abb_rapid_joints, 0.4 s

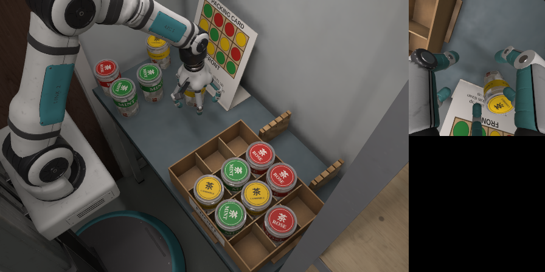R joints -8 25 116 0 39 -55, 528 65 187, 0 0 -100, 45 89 0, 99, tips 0 -57 146, 55 -18 147, 34 46 147, -34 47 146, -54 -18 146. Torso joints 799. Base. Camera 121 -552 1155, 30 43 -85, 80 -60 -2
MoveAbsJ [-7.8,25.2,115.8,-0.2,38.8,-55.0], vmax, fine, tool0;
g_MoveTo 98.6;
Set_thumb [0.0,-57.1,146.4];
Set_index [54.6,-17.7,146.8];
Set_middle [33.9,46.4,146.8];
Set_ring [-33.5,46.5,146.2];
Set_little [-54.3,-17.8,146.2];
Set_torso [799.0];
Set_base [0.0,0.0,0.0];

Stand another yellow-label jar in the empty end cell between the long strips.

MoveAbsJ [-15.6,33.4,103.6,0.3,42.6,-47.6], vmax, fine, tool0;
g_MoveTo 99.0;
Set_thumb [0.0,-58.0,146.4];
Set_index [54.7,-18.4,146.8];
Set_middle [34.7,47.4,146.9];
Set_ring [-33.6,47.1,146.2];
Set_little [-54.2,-17.7,146.2];
Set_base [-0.1,0.1,0.0];
